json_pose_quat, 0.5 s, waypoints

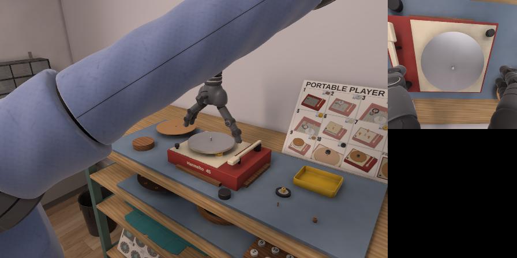R 734 -125 124, 0 4 -100, 2 100 4, 152, tips 0 -111 164, 15 110 165, -15 110 165. Base. Camera 29 -657 506, 69 61 -39, 65 -76 -3
{"arm": {"position": [0.734, -0.125, 0.124], "rotation": [0.002, -0.008, -1.000, -0.019], "gripper": 0.152, "thumb": [0.000, -0.111, 0.164], "index": [0.015, 0.110, 0.165], "middle": [-0.015, 0.110, 0.165]}, "base": [0.000, 0.000, 0.000]}

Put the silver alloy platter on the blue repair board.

{"arm": {"position": [0.734, -0.126, 0.092], "thumb": [0.000, -0.105, 0.169], "index": [0.015, 0.104, 0.170], "middle": [-0.015, 0.104, 0.170]}}
